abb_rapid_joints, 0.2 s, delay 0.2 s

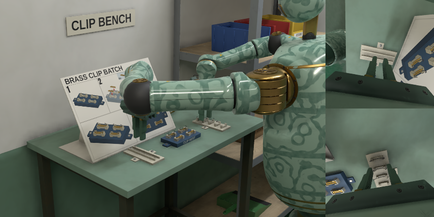R joints 101 26 -109 80 -111 86 -153, 566 -154 32, 0 0 -100, 1 -100 0, 40. L joints 96 47 -91 96 119 -104 -8, 532 252 83, 1 0 -100, 100 1 1, 18. Torso joints 271. Base. Camera -453 1203 661, 64 -69 -33, -73 -68 0
T_ROB_R: MoveAbsJ [101.5,26.4,-108.6,80.0,-110.6,85.9,-152.9], vmax, fine, tool0;
T_ROB_R: g_MoveTo 40.2;
T_ROB_L: MoveAbsJ [96.0,46.8,-90.7,95.6,118.9,-104.1,-7.9], vmax, fine, tool0;
T_ROB_L: g_MoveTo 18.0;
Set_torso [271.2];
Set_base [0.0,0.0,0.0];

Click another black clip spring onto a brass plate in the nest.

T_ROB_R: MoveAbsJ [105.3,24.5,-107.9,82.1,-109.9,89.5,-150.9], vmax, fine, tool0;
T_ROB_R: g_MoveTo 30.2;
T_ROB_L: MoveAbsJ [96.0,46.8,-90.7,95.5,118.9,-104.0,-8.0], vmax, fine, tool0;
